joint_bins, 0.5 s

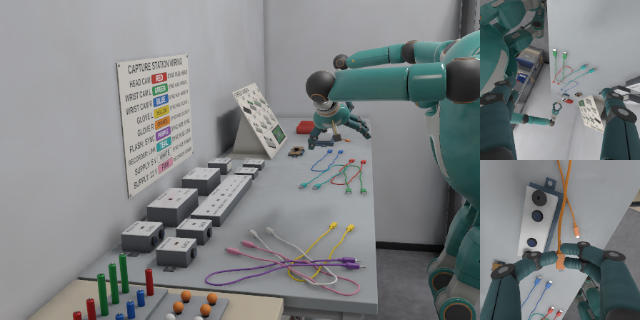R joints 59 87 -57 64 -81 80 -29, 451 -607 917, 3 1 -100, -94 -35 -3, 5, tips 0 -12 129, 12 8 131, -12 12 131. L joints 50 85 -41 91 -42 82 23, 409 301 1002, -14 -73 -67, 96 6 -26, 126, tips 0 75 145, 12 -74 147, -12 -74 147. Torso joints 477. Base. Camera 346 1647 1275, 24 -94 -24, -97 -23 -3

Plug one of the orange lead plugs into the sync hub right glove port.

128 128 128 128 128 128 128 0 128 128 128 128 128 128 128 128 128 128 128 128 128 128 128 128 255 128 128 128 128 128 128 128 128 128 128 131 172 128
